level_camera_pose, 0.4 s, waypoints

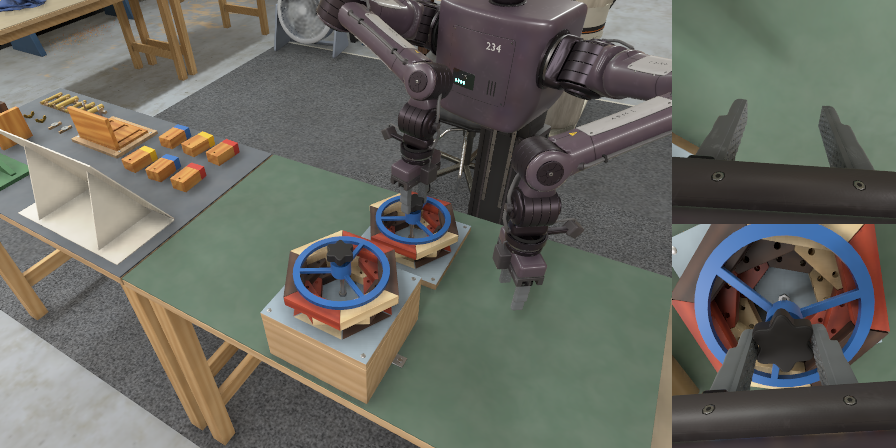R 139 693 863, 0 100 0, 73 0 68, 44. L 299 730 626, 0 100 0, 5 0 -100, 60. Base. Camera 822, -4 65 76, 100 5 0
R535673466500600500573500568044 L575682407500600500505500400060 B500500500

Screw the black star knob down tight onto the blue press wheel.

R534673465500600500599500484035 L575682406
